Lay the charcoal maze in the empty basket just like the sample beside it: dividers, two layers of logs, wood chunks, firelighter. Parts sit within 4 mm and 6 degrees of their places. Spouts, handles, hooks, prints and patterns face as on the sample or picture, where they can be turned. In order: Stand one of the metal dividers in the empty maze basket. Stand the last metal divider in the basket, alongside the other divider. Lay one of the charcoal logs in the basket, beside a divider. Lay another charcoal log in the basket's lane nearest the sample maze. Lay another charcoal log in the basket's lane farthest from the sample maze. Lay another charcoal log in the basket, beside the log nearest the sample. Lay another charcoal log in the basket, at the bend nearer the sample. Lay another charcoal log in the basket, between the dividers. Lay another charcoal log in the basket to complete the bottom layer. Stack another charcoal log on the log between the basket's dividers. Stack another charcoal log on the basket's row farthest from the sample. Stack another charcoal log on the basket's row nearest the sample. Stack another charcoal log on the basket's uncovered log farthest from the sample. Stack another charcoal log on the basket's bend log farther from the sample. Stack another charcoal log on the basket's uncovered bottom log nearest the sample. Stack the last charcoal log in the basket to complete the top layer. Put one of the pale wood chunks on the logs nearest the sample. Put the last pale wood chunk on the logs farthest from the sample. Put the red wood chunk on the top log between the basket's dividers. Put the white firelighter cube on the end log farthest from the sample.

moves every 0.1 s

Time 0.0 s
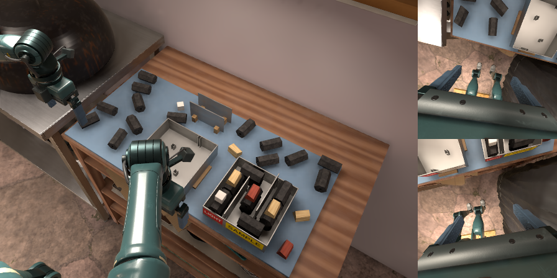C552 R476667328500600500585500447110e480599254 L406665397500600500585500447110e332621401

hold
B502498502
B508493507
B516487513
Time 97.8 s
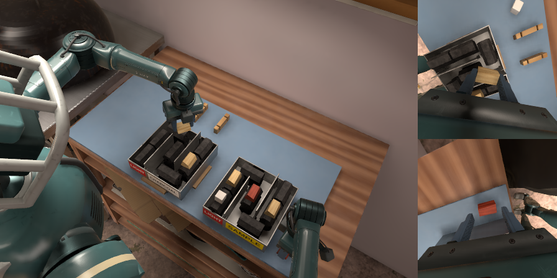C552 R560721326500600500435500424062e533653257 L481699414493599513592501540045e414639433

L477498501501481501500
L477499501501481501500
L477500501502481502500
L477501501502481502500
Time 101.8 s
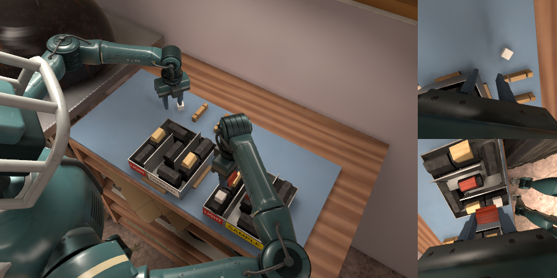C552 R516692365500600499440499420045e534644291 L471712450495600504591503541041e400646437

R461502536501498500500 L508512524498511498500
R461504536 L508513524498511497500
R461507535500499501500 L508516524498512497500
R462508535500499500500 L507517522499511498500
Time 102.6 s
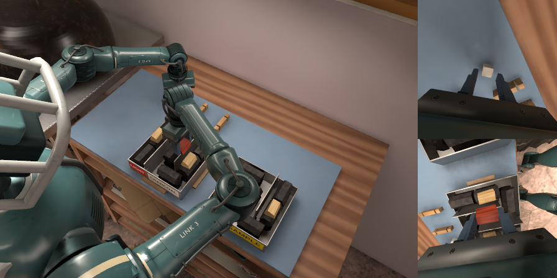C552 R482699395499600499443499418045e516646327 L475722464500600501598500518041e408652434

R472511526501499500500 L500500500
R482509516501499500500
R492505507
hold
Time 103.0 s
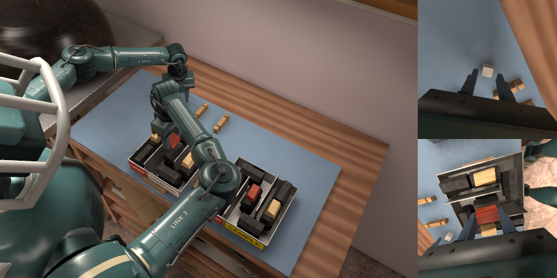C552 R475702401499600499444499417045e508648334 L475722464500600501598500518041e408652434

hold
hold
R500512500 L500509500500499500500
R500522501500500501500 L500517500
R500522501 L500519500500499500500
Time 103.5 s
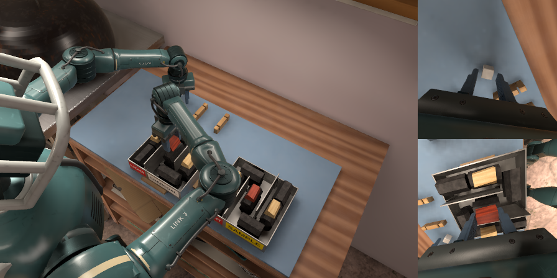C552 R475707401499600499444499417045e508650334 L475726464500600501598500519041e409654434

R500515500 L501514500
R500509499 L500509500
R500506500501500500510 L500506500500500500480
L500503500
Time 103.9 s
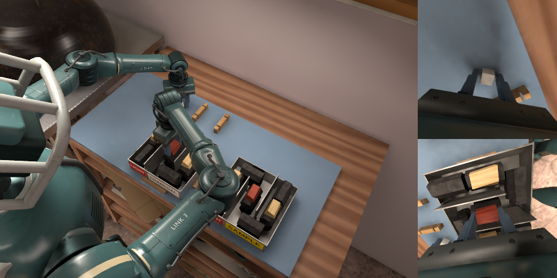C552 R475711402498600500444499417049e508653334 L475730465500600501598500520036e410656433

R500500500 L500501500
hold
R500497500
R500489500 L500501500
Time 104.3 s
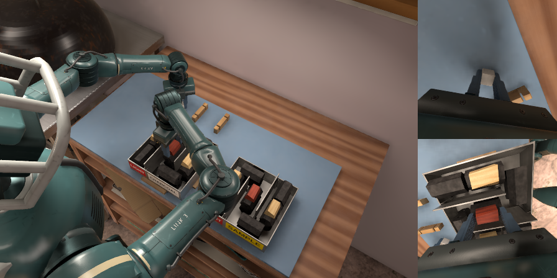C552 R475711402498600500444499417055e508653334 L475731465500600501598500520025e410656433

R501479499 L500498500500500500495
R503471494 L500488499
R506467487499500500540 L499475496500501500500e491484505
R512472476499500500540 L493466483500505500500
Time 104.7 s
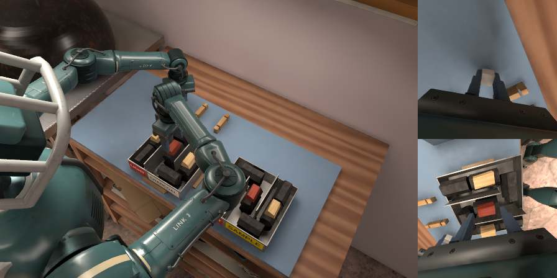C552 R476700399498600500444499417061e511647332 L475725464500600501598500519024e408653434

R517482466500500500540 L488464469500510500500
R520488461500500500540 L483469460499514500500
R520490461 L482473455499516500500
R519492461e522500466 L481477453499516500500
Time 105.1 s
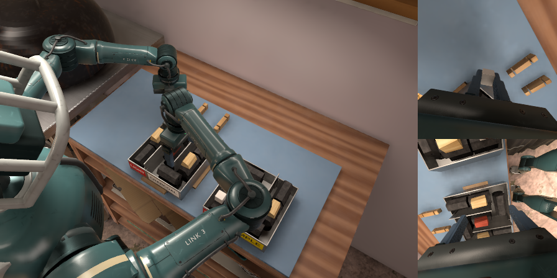C552 R485693383499600501444500417097e523644319 L469712448501600501600499501024e395646438

R520492461e520501464 L480480451499517501500
R520493461 L480483450499517501500
R520494461 L480484450500517501500
R520495460 L480486449500517500500
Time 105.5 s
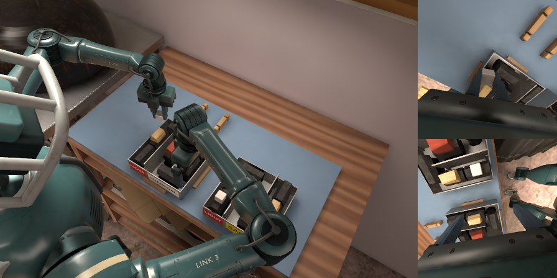C552 R494690366499600501444500417110e531644302 L461704427500600501597500476024e387642439

R520495460 L480488448499518500500
R520496460 L479492448499518501500
R519498462 L480497451499517501500
R515500470 L486503462499513500500e505500500
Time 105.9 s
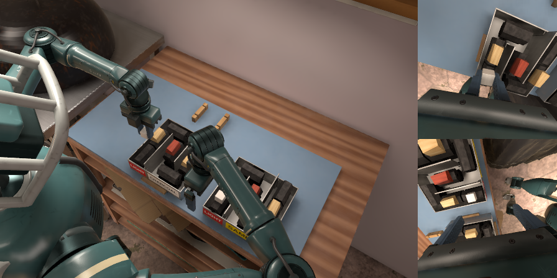C552 R501688351499600501444500417110e536643282 L453700407500600501589500454024e386641439

R509502481 L492508478499507500500e506501499
R504502492 L496507490500503500500
R501500498
R500500500
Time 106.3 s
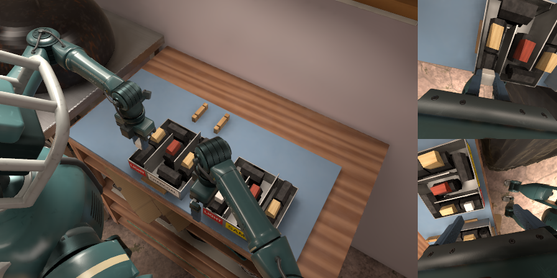C552 R505689344499600500444500417110e536644276 L450703398501600501584500446024e388642439

hold
hold
hold
L500508500
L500516500
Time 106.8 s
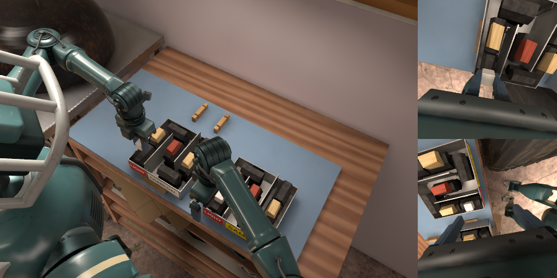C552 R505689344499600500444500417110e536644277 L450705398501600501584500446024e388642439

L501518500
L500516500
L500513500500501500500
L500509500
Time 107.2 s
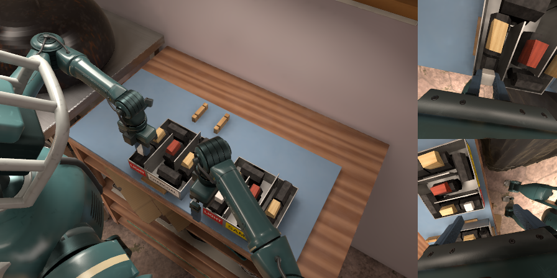C552 R505689344499600500444500417110e536644277 L450711398500600500584500445024e388646439

L500505500
L500503500500500500510
hold
L500500500
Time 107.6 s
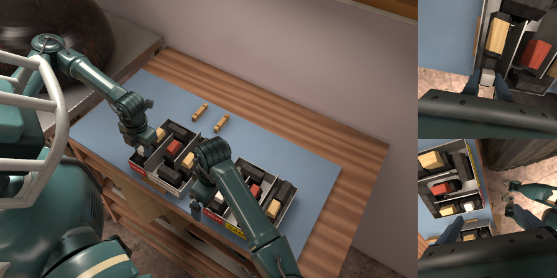C552 R505689344499600500444500417110e536644277 L450712398500600500584500445034e388646439

hold
L500497500
L500490500
L500480501
